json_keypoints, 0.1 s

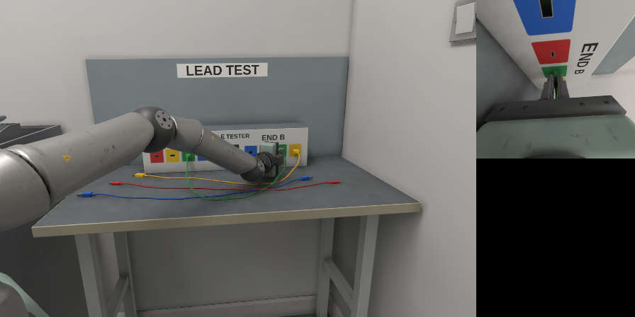R 948 68 65, 99 10 1, -1 1 100, 7. Camera 14 -432 334, 77 57 -27, 59 -81 -2
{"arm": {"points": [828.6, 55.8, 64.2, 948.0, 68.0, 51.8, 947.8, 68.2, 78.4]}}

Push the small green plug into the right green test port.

{"arm": {"points": [830.3, 57.9, 64.2, 949.6, 71.4, 54.9, 949.5, 71.5, 75.3]}}
